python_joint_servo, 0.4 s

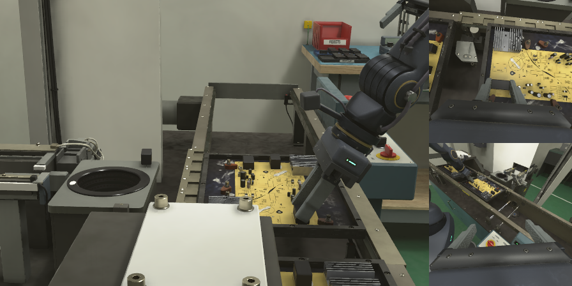R joints -20 7 -12 103 42 61 75, 425 -44 1149, 15 83 -54, 98 -5 19, 110. L joints 30 -4 -34 125 4 12 -27, 240 554 933, 35 36 -86, 71 -70 0, 39. Torso joints 487. Camera -246 1207 1278, 69 -66 -29, -69 -73 2
right.servo_j([-0.342, 0.129, -0.202, 1.798, 0.736, 1.066, 1.311])
right.gripper.move(0.110)
left.servo_j([0.531, -0.072, -0.592, 2.176, 0.070, 0.213, -0.479])
left.gripper.move(0.039)
torso.move(0.487)

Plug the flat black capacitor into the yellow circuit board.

right.servo_j([-0.342, 0.130, -0.203, 1.798, 0.737, 1.065, 1.310])
left.servo_j([0.509, -0.061, -0.618, 2.180, 0.120, 0.199, -0.527])
left.gripper.move(0.031)
